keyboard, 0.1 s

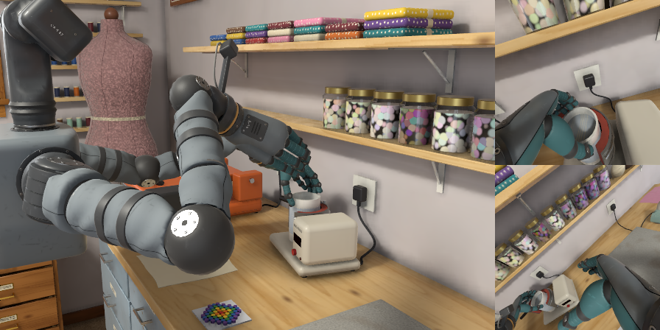R 50 161 865, 18 47 86, 92 23 -32, 96, tips 15 -12 123, 21 106 124, 4 106 125, -13 107 122, -28 104 102. L 146 356 1193, 36 91 -21, -78 17 -60, 80, tips 15 -2 125, 21 -98 125, 3 -96 125, -12 -93 122, -28 -94 107. Camera 508, 0 22 97, 100 0 0

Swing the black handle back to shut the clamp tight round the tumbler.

L> r8 z14
